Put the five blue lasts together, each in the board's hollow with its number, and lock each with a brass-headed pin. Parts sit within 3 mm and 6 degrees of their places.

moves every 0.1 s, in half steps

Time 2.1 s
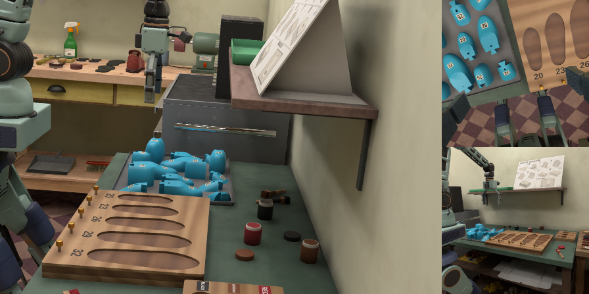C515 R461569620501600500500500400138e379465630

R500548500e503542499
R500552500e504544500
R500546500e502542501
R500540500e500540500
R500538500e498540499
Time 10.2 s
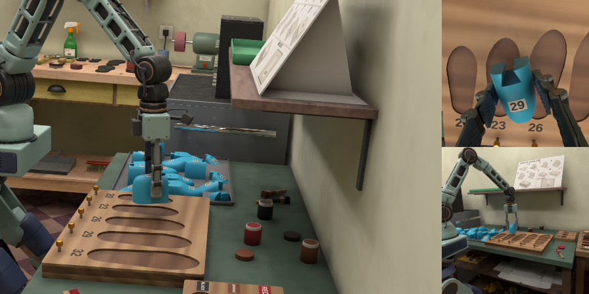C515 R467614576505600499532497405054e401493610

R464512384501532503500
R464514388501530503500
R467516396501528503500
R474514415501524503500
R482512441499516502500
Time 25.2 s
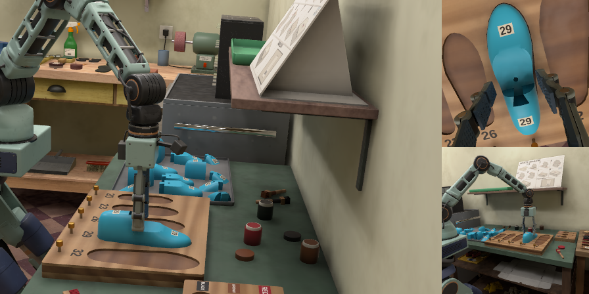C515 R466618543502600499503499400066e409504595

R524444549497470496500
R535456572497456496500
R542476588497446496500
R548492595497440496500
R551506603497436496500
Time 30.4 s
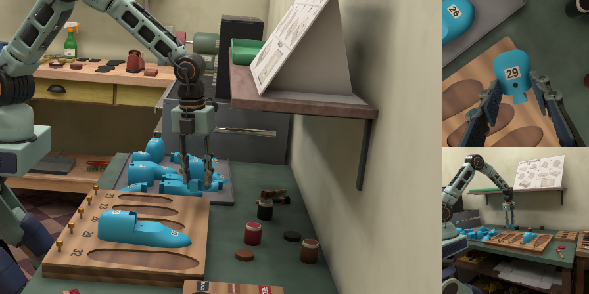C515 R492612596513599505592490461045e410499608

R451480397507564508500
R451482397507564508500
R450482399507564508500
R451484397509564509500
R451484397509562509500
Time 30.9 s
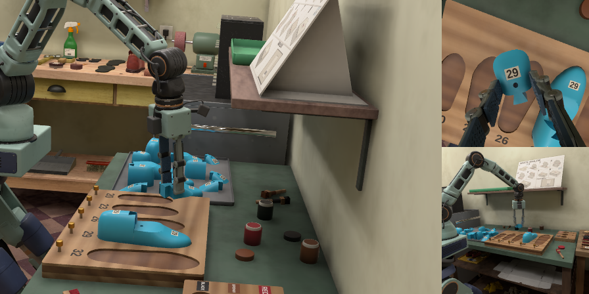C515 R479607567509599507553502415045e404498601

R451488397507562510500
R452490400507562510500
R459494414506554507500
R465500428505544504500
R478508452503530504500
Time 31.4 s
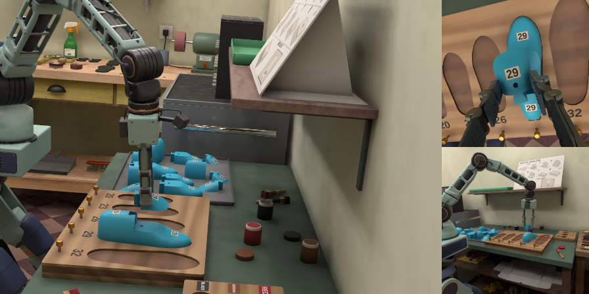C515 R468606543507599510505510401045e404502593

R487512472501518503500
R494510489
hold
hold
hold
R500506500
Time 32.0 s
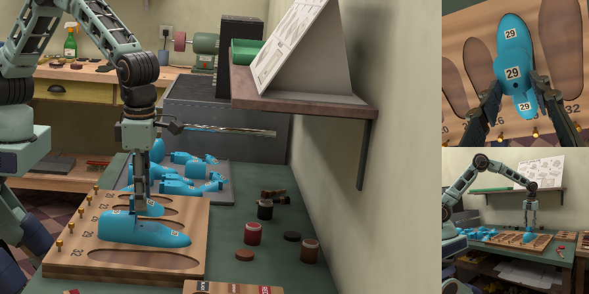C515 R466607541507599510500510400045e404503591

R500514500502500501500
R500514500
R500508500
R501502498
R501502498498500499500
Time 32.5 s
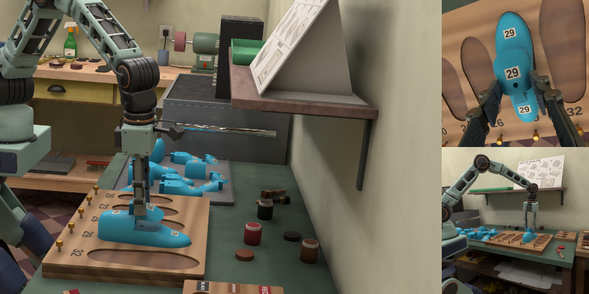C515 R466610541506599511500511401045e405505590

R501502498496500500500
R500502500491500500500
R498504504487500500500
R497506505485500499500
R501504507487500500500
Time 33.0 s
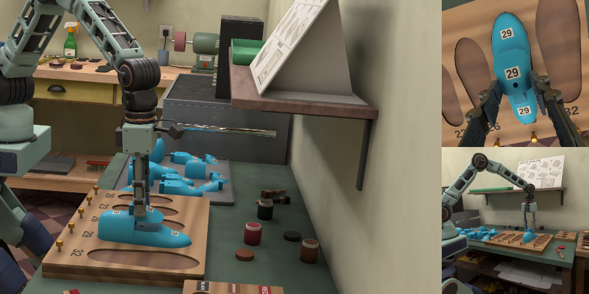C515 R466611542507600501500501400045e405502594

R500502504489500499500
hold
R500500500
hold
hold
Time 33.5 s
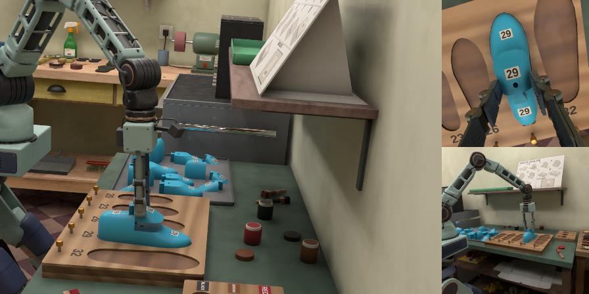C515 R467612542507600497500497400045e405500597

R500516500
R500532500
R500530500500498500500
R500516500500498500510
R500506500500500500508
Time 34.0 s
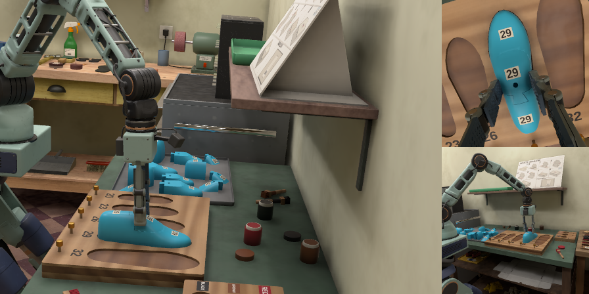C515 R467617542507600497501497400047e406502595

hold
hold
hold
hold
hold
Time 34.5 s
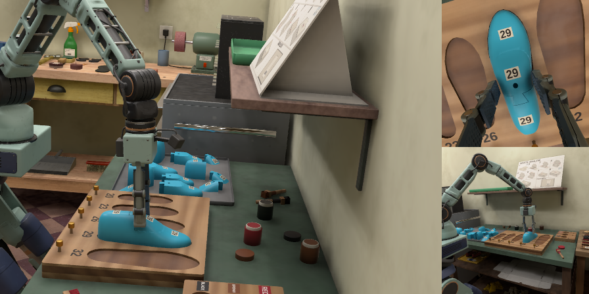C515 R467617542507600497500497400053e406502595

hold
hold
R498488499
R494474499
R474466499501500503500
R449466500501500503475
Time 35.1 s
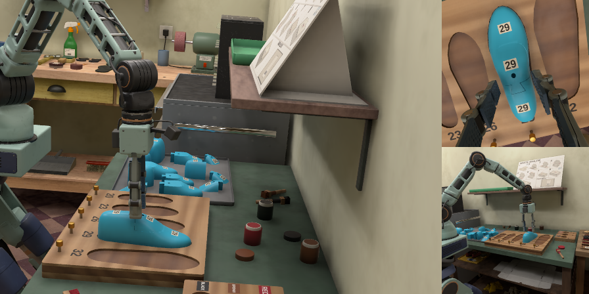C515 R463612542506600497500497400053e404500596

R420474500501500503500
R396488500502500505500
R389506501502500505500
R394518501502500505500
R413532501
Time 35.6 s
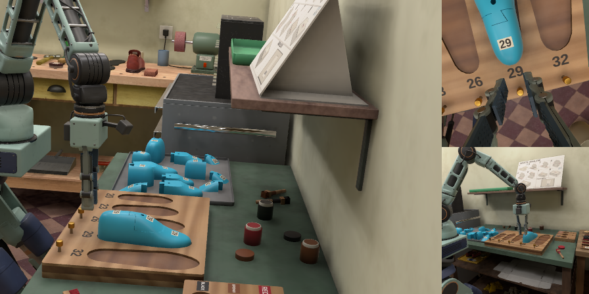C515 R435612542503600498501498400028e391492600

R441542499503500504500
R467540500
R487530500501500503500
R497516501
R501506498
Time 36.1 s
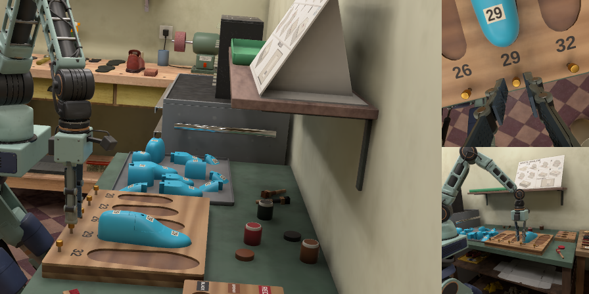C515 R429620542501600499501499400028e391493597

hold
hold
R500508500
R500518500502502501500
R500518500
R501512498500500500472
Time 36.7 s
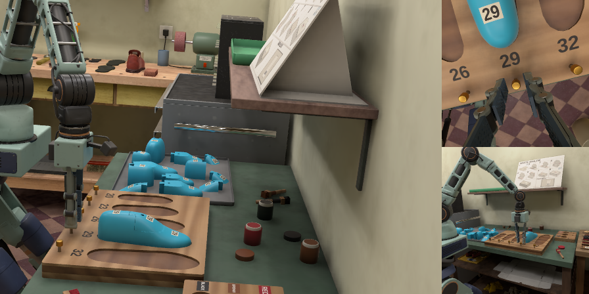C515 R429623542500600500500500400028e392494596

R500506500
R500504500
hold
hold
R500490500
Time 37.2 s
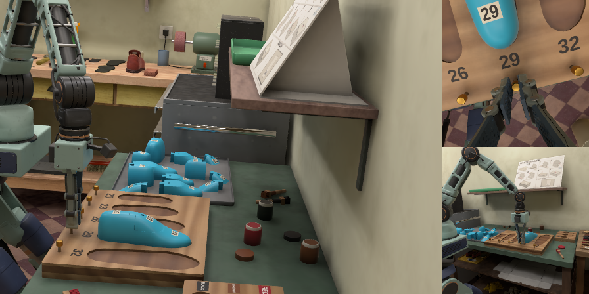C515 R429624542501600499500499400013e392494595

R500474500
R503448499
R508428502
R522422501
R539428501
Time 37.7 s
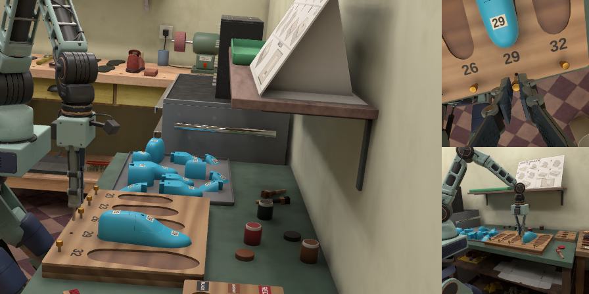C515 R431609542501600499500499400012e388490601

R564446499
R584462500
R602482499
R611496499
R598508499
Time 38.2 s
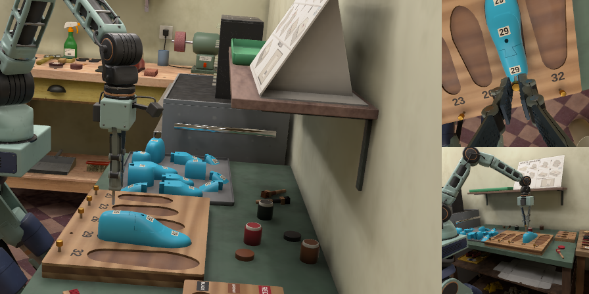C515 R455600542500600500500500400012e398495599

R580510500
R553512500
R529514500
R511510501
R503502499
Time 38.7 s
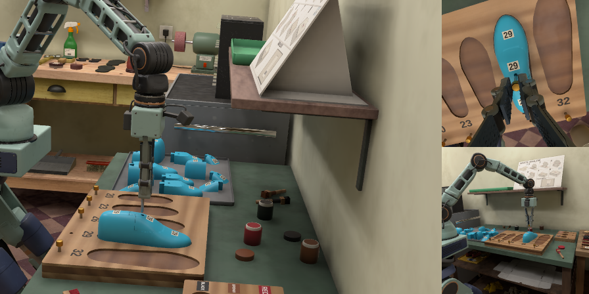C515 R468603542501600500500500400012e406501597

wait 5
R498500499
hold
hold
hold
R499504502
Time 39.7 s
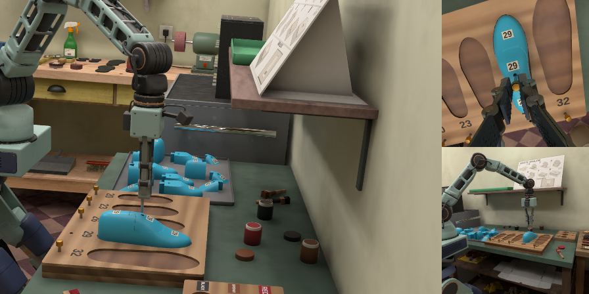C515 R468603542501600500500500400012e406501596

R499508502498500499500
R500510500
R500508500
R500508500
R500512500
R500516500
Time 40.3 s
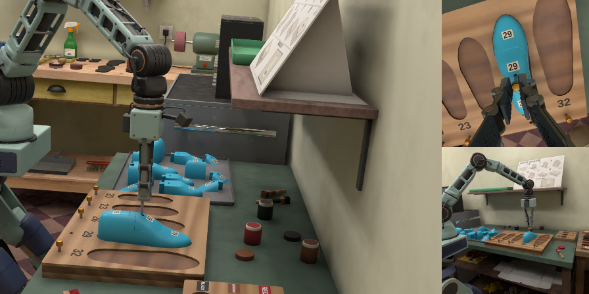C515 R468604542501600499500499400012e406501597

R500518500
hold
R500506500
hold
hold
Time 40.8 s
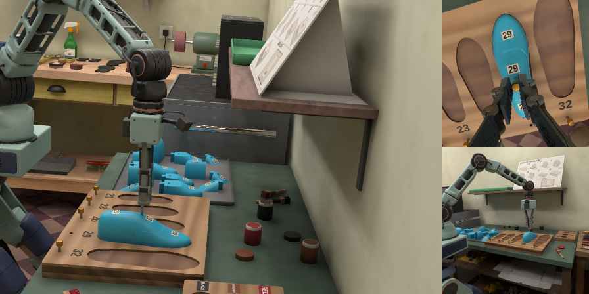C515 R468607542501600499500499400012e407502596

R501504498
R501508498
R501516498
R501522498
R501524498
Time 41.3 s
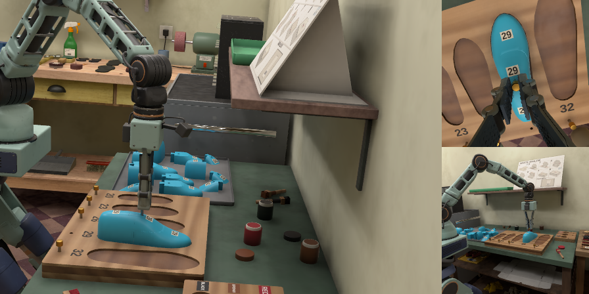C515 R468610542501600499500499400012e408503595

R500522500
R500518500
R500512500
R500506500
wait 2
R500504500
R500500500500500500510
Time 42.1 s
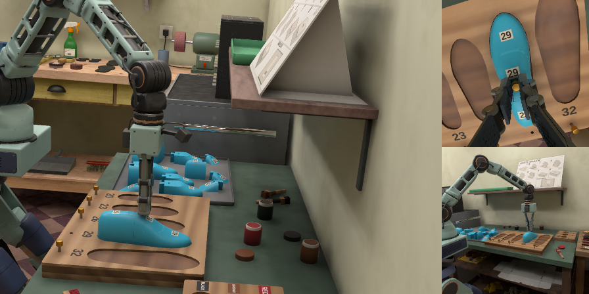C515 R468612542501600499500499400012e408504595

hold
hold
hold
hold
hold
R501488503
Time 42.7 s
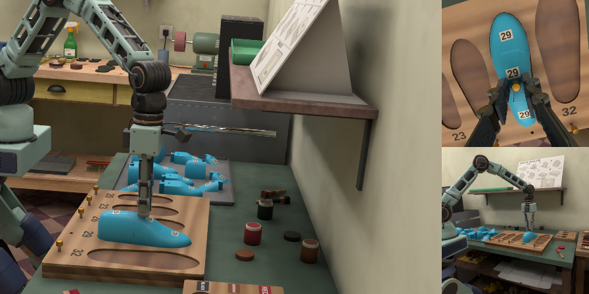C515 R468613542501600499500499400023e408504595

R502476510
R506470534
R510472562
R517480590500498500500
R518490608
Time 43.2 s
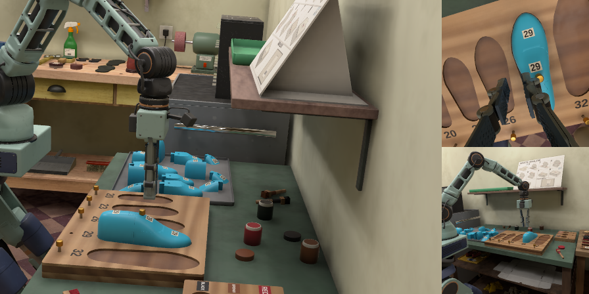C515 R470606555502600499500499400023e406498603

R520498618
R521500620502498501540
R521504620
R520508618502498501500
R521510620
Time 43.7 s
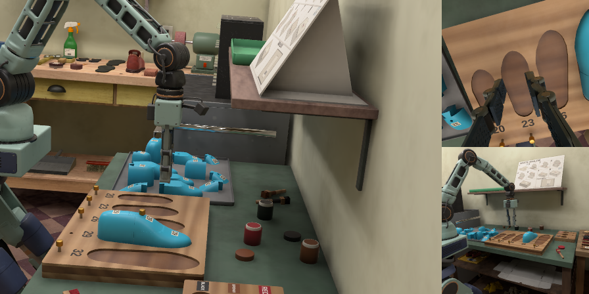C515 R476607587501600499502499400040e404493616

R522512618500498500500
R520512618
R519512619502498501500
R520512618
R522514618502498501500
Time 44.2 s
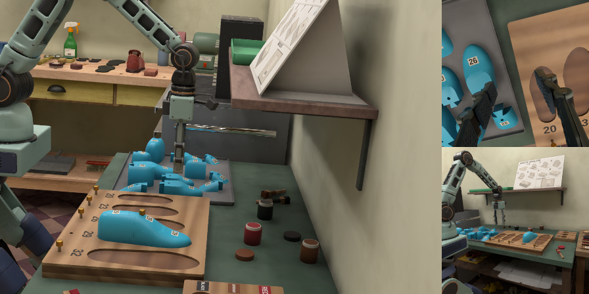C515 R481610620501600499503499400063e407493627

R521514620
R520514618
R520514618501498498500
R522514618
R521516620502498501500
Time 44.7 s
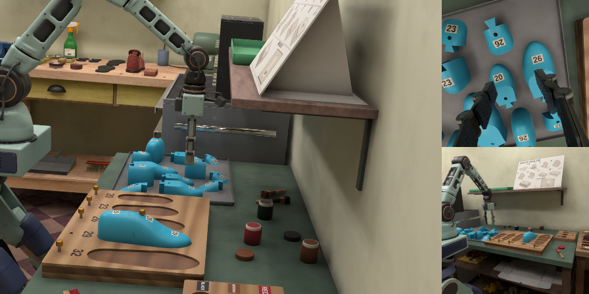C515 R487614653501600499505499400063e413497639

R521518616502498501500
R520518604
R515516586
R510516560
R506514534501498498500
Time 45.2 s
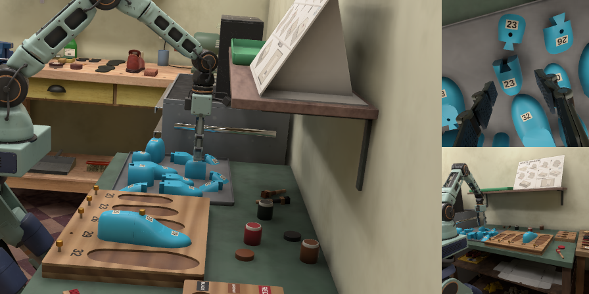C515 R491618678500600500506500400063e420505651

R504506515
hold
hold
hold
R500510500502500501500
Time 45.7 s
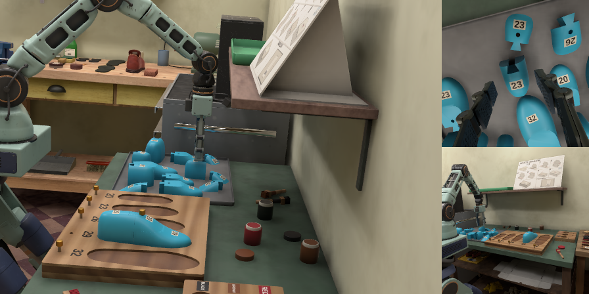C515 R491619681501600500506500400063e420506652

R500522500
R501538498
R500546500
R500546500
R500536500
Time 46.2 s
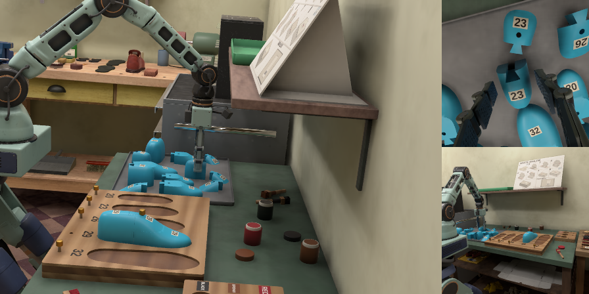C515 R491629681500600501506501400063e424510653

R500524500
R500512500500500500460
R500504500500500500460
R500502500500500500460
R500502500500500500460
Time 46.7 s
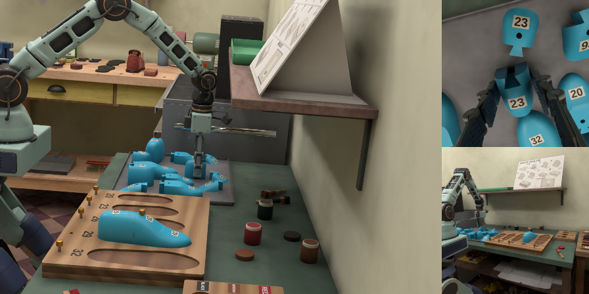C515 R491633681500600501506501400047e425511653

R500502500500500500460
R500502500500500500490
R500502500500500500490
R500502500500500500490
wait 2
R499488497
R497474492
R490458473
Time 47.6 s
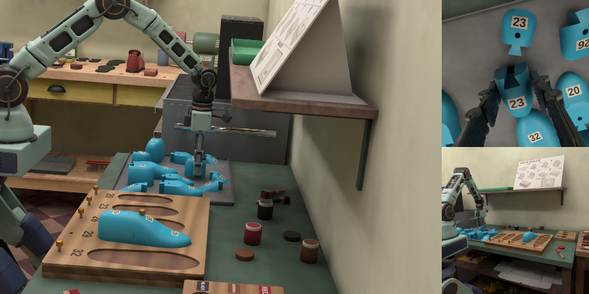C515 R491630680500600501506501400046e424510653

R480454449500502500500
R469458419
R460468397500502500500
R455478388
R452486385499502502500
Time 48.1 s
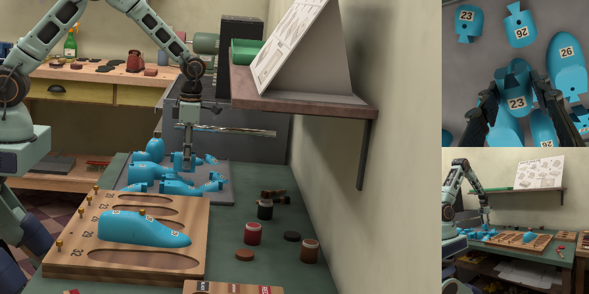C515 R482621658501600501505501400046e413498641

R453492383
R455496384499504502500
R453498383
R453500383499502502500
R454500386499502502500
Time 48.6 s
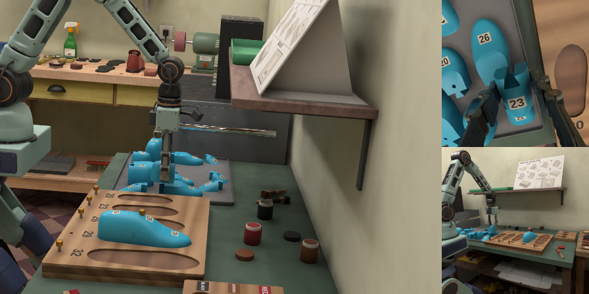C515 R470620625501600501503501400046e404491628

R454502386
R454502386497502501500
R454504386497502501500
R459506395500502500500
R465508411500502500500
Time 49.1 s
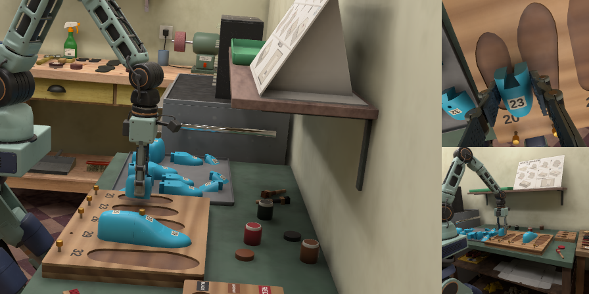C515 R459621597500600501501501400046e399490617

R475510440
R486510465497502501500
R494506484
hold
hold
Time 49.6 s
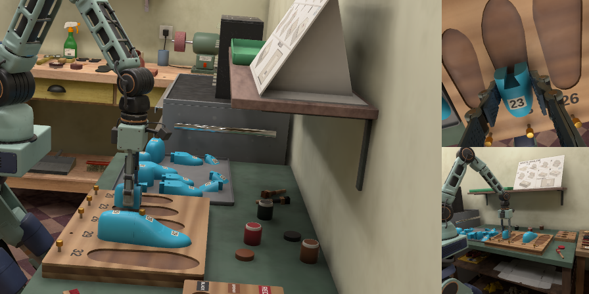C515 R454623585500600500500500400046e399491614

hold
hold
hold
R502506501
R502514501
R500514500
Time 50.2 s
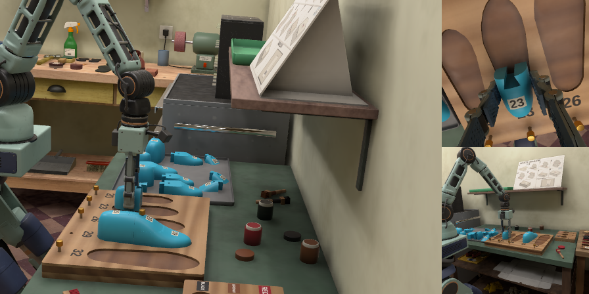C515 R454625585500600500500500400046e400491613

R497510501
R496506500
R494504499
R494504499
R496504500500500500510
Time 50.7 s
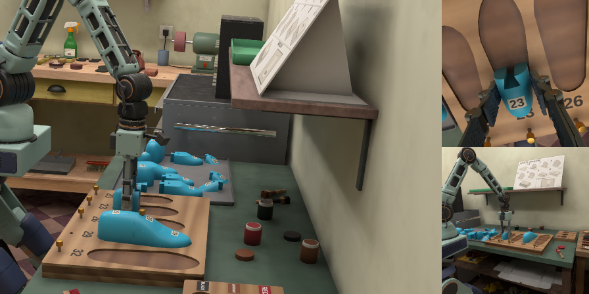C515 R453627585500600500500500400046e400492613

R499504502500500500507
hold
R500500500
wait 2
R500488500
R501472503
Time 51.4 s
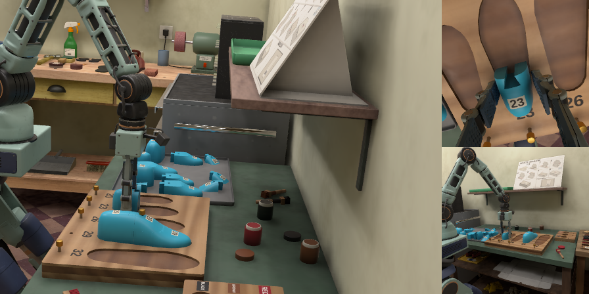C515 R453626585500600500500500400053e400492613

R500450509
R502432519
R506426538
R512432559
R515450582
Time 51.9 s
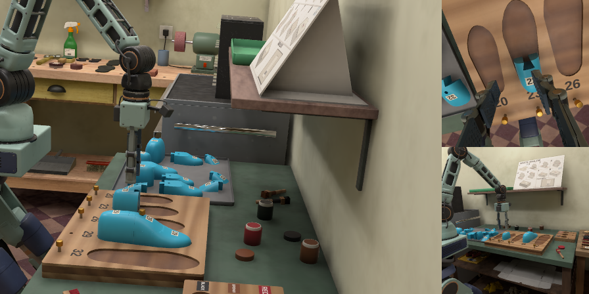C515 R454609593501600500500500400053e389486621

R518466599500498500500
R519484610
R521498616502498501519
R521508616
R521514616
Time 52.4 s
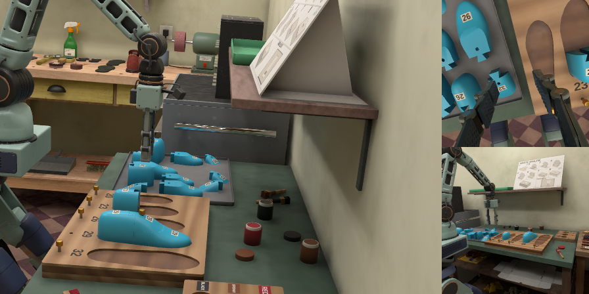C515 R459605623500600500501500400062e387484629

R519516615
R519516615
R521516616
R520516613501498498500
R520516613
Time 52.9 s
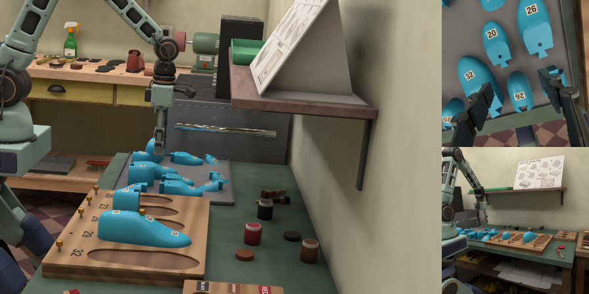C515 R465609655500600500502500400072e396487637

R519516615
R521518616
R519518615
R519520615
R520522613503498499500
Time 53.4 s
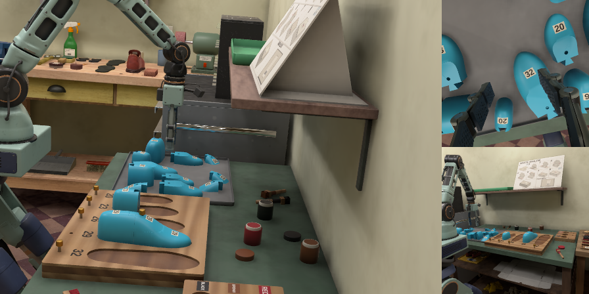C515 R470614687500600500502500400072e407495650

R521526611
R518528608
R516532594
R513534575501498498500
R509530546
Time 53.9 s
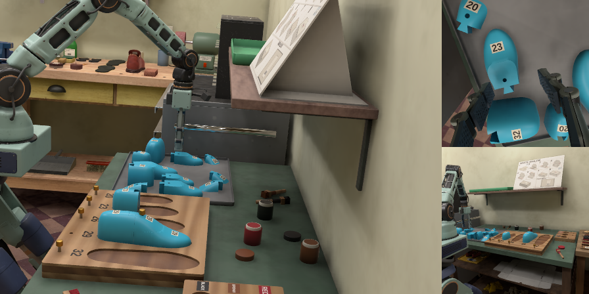C515 R474622714500600500503500400072e416507665

R505522522
R502512505
R500504500
R500500500
hold
hold
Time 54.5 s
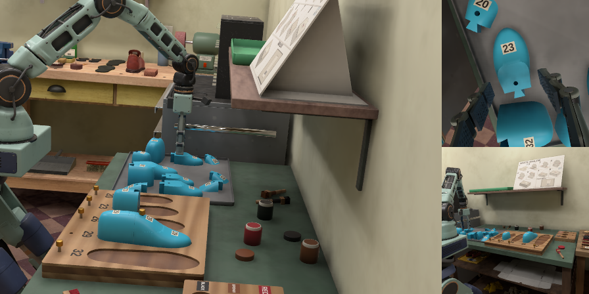C515 R474626717501600501503501400072e418510667

hold
hold
R502500501
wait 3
R500508500
R501518498
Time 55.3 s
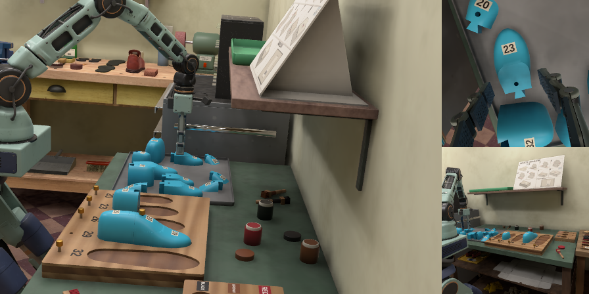C515 R475626717501600501503501400072e418510667

R501528498
R500530500
R499522502
R500512500500500500460
R500506500500500500460
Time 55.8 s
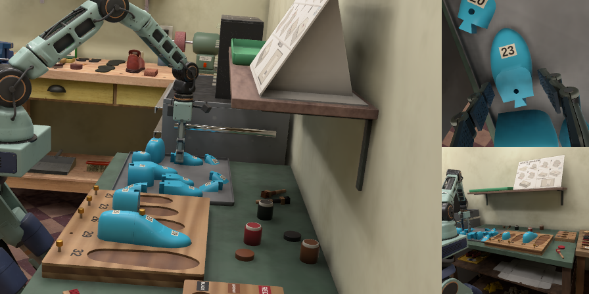C515 R475632717501600501503501400072e420513668

R500504500500500500460
R500500500500500500460
R500500500500500500490
R500500500500500500490
R500500500500500500490
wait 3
R499490497
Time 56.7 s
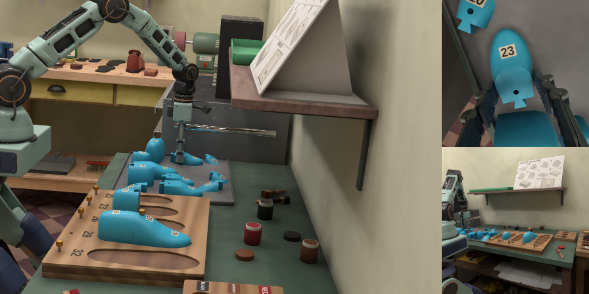C515 R475633717501600501503501400055e420513668

R499480488
R498472466
R495470440501500503500
R493470415
R493472397501502503500
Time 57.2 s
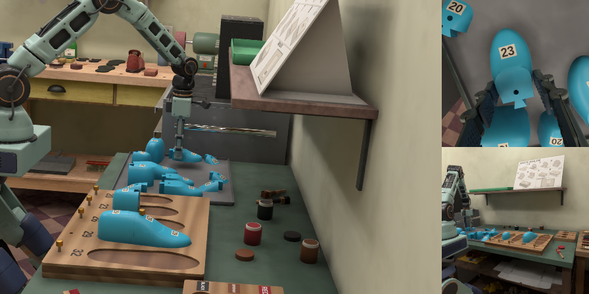C515 R474626705500600501503501400055e417506660

R491474387503502504500
R491476383
R491476383501500503500
R489478387500500504500
R490480385501500503500
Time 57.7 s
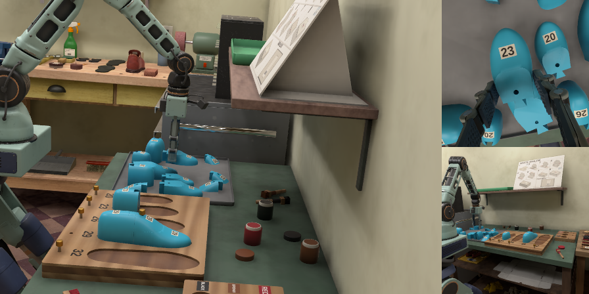C515 R472620673498600504503504400055e410496643

R490480385504502502500
R490480385
R490480385502500501500
R492480386502500501500
R492480386504502502500
